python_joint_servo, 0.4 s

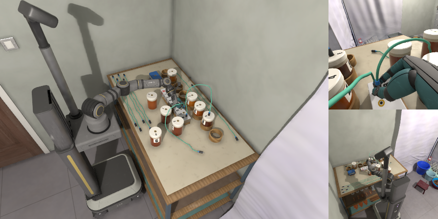R joints -38 97 -88 50 36 70 152, 648 -73 112, 62 -47 -63, -64 -77 -6, 4, tips 12 26 105, 13 47 106, 5 38 53. Torso joints 566. Base. Camera 72 -942 1187, 30 61 -73, 90 -43 0
arm.servo_j([-0.662, 1.695, -1.531, 0.867, 0.635, 1.224, 2.648])
arm.gripper.move(0.004)
arm.move_thumb(0.012, 0.026, 0.105)
arm.move_index(0.013, 0.047, 0.106)
arm.move_middle(0.005, 0.038, 0.053)
torso.move(0.566)
base.move(0.000, 0.000, 0.000)

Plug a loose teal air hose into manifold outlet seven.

arm.servo_j([-0.660, 1.712, -1.527, 0.856, 0.621, 1.217, 2.619])
arm.gripper.move(0.000)
arm.move_thumb(0.014, 0.041, 0.101)
arm.move_index(0.016, 0.032, 0.101)
